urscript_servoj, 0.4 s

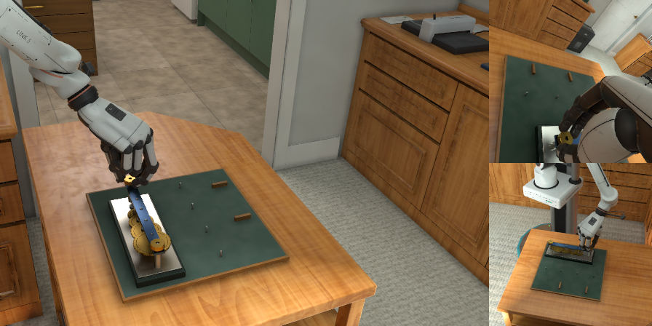R joints -70 35 98 -65 65 99, 384 513 106, 0 -1 -100, 96 -27 1, 17, tips 21 47 177, 34 85 178, 10 86 178, -14 59 88, -30 58 80. Torso joints 520. Base. Camera 506 -515 792, 11 84 -53, 99 -9 7
servoj([-1.2280, 0.6064, 1.7140, -1.1348, 1.1299, 1.7330])
rq_move(223)
set_thumb([0.021, 0.047, 0.177])
set_index([0.034, 0.085, 0.178])
set_middle([0.010, 0.086, 0.178])
set_ring([-0.014, 0.059, 0.088])
set_little([-0.030, 0.058, 0.080])
set_torso([0.520])
set_base([0.000, 0.000, 0.0000])

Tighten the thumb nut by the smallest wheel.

servoj([-1.2276, 0.6064, 1.7141, -1.1351, 1.1293, 1.7338])
rq_move(253)
set_thumb([0.031, 0.052, 0.176])
set_index([0.028, 0.087, 0.178])
set_middle([0.003, 0.078, 0.177])
set_ring([-0.014, 0.059, 0.087])
set_base([0.000, 0.000, -0.0001])
